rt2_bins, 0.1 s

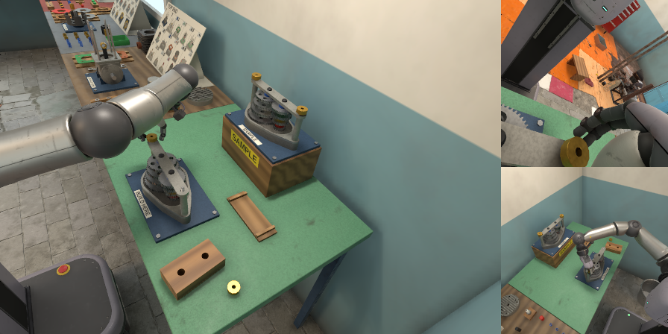R 460 -17 141, 0 0 -100, -86 52 0, 36, tips 12 15 104, 20 63 106, 5 63 105, -8 34 55. Base. Camera 301 -685 636, 46 59 -67, 84 -54 10

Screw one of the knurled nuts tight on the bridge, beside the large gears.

0 128 128 128 129 128 166 142 128 128 128 128 128 128 128 128 128 128 128 128 128 128 128
